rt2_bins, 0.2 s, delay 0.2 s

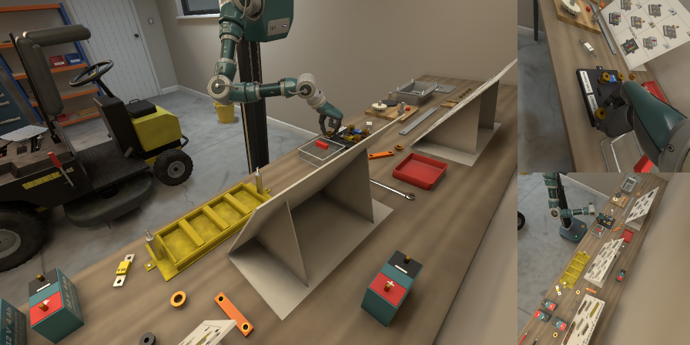R 482 -91 39, 0 0 -100, 72 70 0, 11, tips 15 29 124, 15 65 125, 7 45 63, -10 42 56, -22 42 51. Base. Camera 958 -869 488, -63 51 -58, 67 74 -8

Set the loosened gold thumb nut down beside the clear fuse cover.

0 128 128 130 128 128 128 212 128 126 128 128 130 128 128 128 128 128 128 128 128 128 128 128 128 128
